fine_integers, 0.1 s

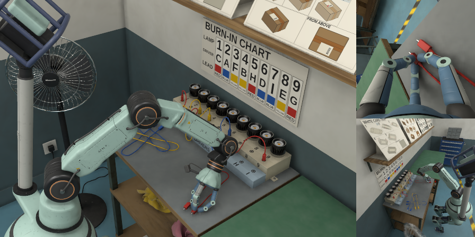R 345 -270 15, -65 -18 -74, 71 20 -68, 9, tips 0 -9 146, 13 5 145, -13 5 145. Base. Camera -354 -1086 1161, 49 66 -57, 80 -60 0
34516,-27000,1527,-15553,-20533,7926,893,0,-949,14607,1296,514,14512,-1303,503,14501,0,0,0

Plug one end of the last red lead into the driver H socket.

34530,-27001,1382,-15553,-20545,7918,0,0,751,13607,-904,-486,13112,897,-497,13101,10,1,1
